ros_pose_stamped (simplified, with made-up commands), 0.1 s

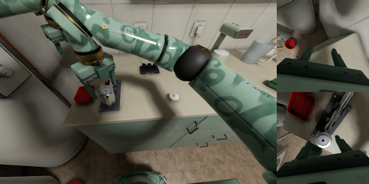R 447 107 100, 1 0 -100, 71 -70 1, 80. L 679 306 147, 21 28 -94, 79 -61 0, 60. Base. Head -4 49. Camera 194 -5 358, 66 -5 -75, -7 -100 0
right_pose: {position: {x: 0.4474, y: 0.1070, z: 0.0999}, orientation: {x: 0.923, y: 0.384, z: 0.003, w: 0.004}}
right_gripper: {position: 0.0800}
left_pose: {position: {x: 0.6785, y: 0.3063, z: 0.1466}, orientation: {x: -0.885, y: -0.432, z: -0.158, w: 0.080}}
left_gripper: {position: 0.0603}
base: {forward: 0.0000, left: 0.0000, turn_left: 0.000}
head: {pan: -0.072, tilt: 0.848}

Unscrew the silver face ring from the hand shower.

right_pose: {position: {x: 0.4481, y: 0.1071, z: 0.0723}, orientation: {x: 0.902, y: 0.432, z: 0.003, w: 0.003}}
